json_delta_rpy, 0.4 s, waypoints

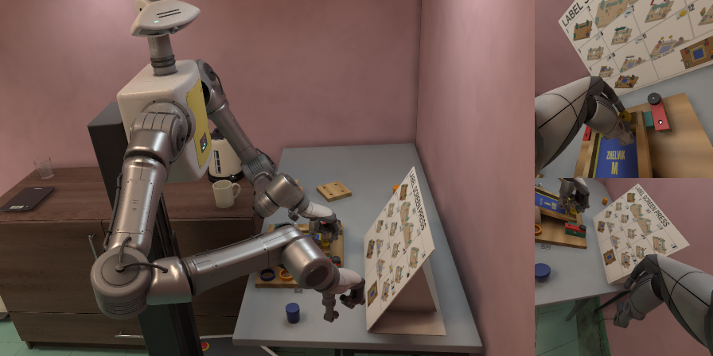R 465 -441 151, 0 0 -100, 74 67 0, 17, tips 16 27 122, 17 75 123, 7 47 80, -11 43 71. L 450 -66 77, 0 1 -100, -97 -24 0, 9, tips 17 -33 122, 18 -70 124, 7 -47 78, -11 -44 70. Base. Camera 399 -1259 922, -7 89 -45, 99 3 -11

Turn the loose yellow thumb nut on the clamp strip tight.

{"right": {"position": {"x": 0.0, "y": -0.3, "z": 0.0}, "thumb": {"thumb_x": 0.6, "thumb_y": 0.7, "thumb_z": 0.0}, "index": {"index_x": -0.4, "index_y": 0.0, "index_z": 0.0}, "middle": {"middle_x": 0.0, "middle_y": 0.0, "middle_z": 0.1}, "ring": {"ring_x": 0.0, "ring_y": 0.0, "ring_z": -0.4}}, "left": {"position": {"x": -0.7, "y": 0.6, "z": 0.0}, "rotation": {"roll": 0.1, "pitch": 0.1, "yaw": -12.5}, "grip": 0.00, "thumb": {"thumb_x": 0.9, "thumb_y": -11.7, "thumb_z": -3.8}, "index": {"index_x": 2.8, "index_y": 13.4, "index_z": -5.7}, "middle": {"middle_x": 0.0, "middle_y": -0.1, "middle_z": -5.5}, "ring": {"ring_x": 0.0, "ring_y": 0.0, "ring_z": -4.1}}, "base": {"forward": 0.1, "left": 0.0, "turn_left": 0.0}}
